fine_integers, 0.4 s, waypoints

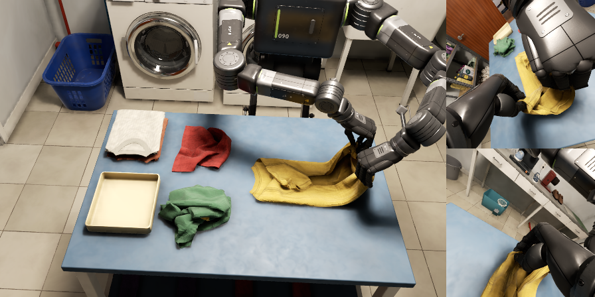R 431 216 122, 0 10 -99, 0 99 10, 0, tips 14 35 123, 21 47 124, 4 46 125, -12 47 122, -28 49 109. L 559 227 123, -1 7 -100, -16 98 7, 0, tips 14 -41 124, 22 -53 126, 3 -48 125, -12 -47 122, -28 -49 109. Base. Camera 1363 -101 1034, -68 -7 -73, -12 99 2
43065,21562,12185,8,31350,1623,0,1430,3453,12289,2110,4680,12449,420,4640,12483,-1229,4677,12195,-2803,4893,10875,55935,22662,12264,2535,-31254,-1102,0,1441,-4113,12447,2197,-5330,12649,311,-4808,12507,-1236,-4728,12169,-2759,-4875,10947,0,0,0

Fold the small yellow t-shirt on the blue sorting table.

43688,16601,15185,38,31376,1134,0,2125,7513,9992,1758,2323,11042,567,3421,11740,-1229,4669,12195,-2793,4879,10869,56558,17701,15264,2579,-31245,-1123,0,2166,-8682,9495,1800,-2449,11124,548,-3558,11762,-1235,-4799,12167,-2752,-4871,10947,25,23,2
